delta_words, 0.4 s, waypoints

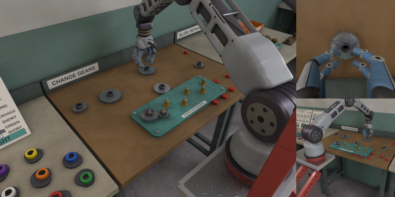R -19 563 1013, 0 100 1, -78 0 -63, 36, tips 19 -26 147, 18 26 146, -18 26 146, -18 -25 147. Base. Camera 608, 0 62 78, 100 0 0

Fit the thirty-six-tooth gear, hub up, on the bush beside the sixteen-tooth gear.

R right 2 down 20 near 1 open 1t500500500i500500500m500500500r500500500 B500500500
